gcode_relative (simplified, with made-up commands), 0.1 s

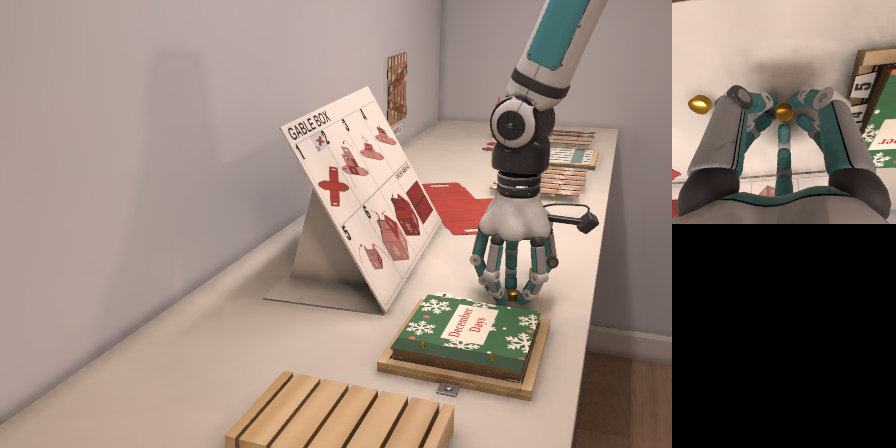R 545 -198 815, 0 0 -100, 91 41 0, 34, tips 0 -25 147, 24 -8 146, 15 20 147, -14 20 147, -23 -8 147. Camera 519 776 1244, 28 -90 -32, -96 -29 -2

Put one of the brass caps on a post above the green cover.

G91 G1 X0.2 Y0.8 Z0.9 A0.0 B0.0 C0.0 S31.2
M100 (thumb) 0.0 1.9 0.3
M100 (index) -1.3 0.0 -0.1
M100 (middle) -1.2 -2.2 -0.2
M100 (ring) 1.4 -2.3 -0.4
M100 (little) 2.4 1.1 -0.2
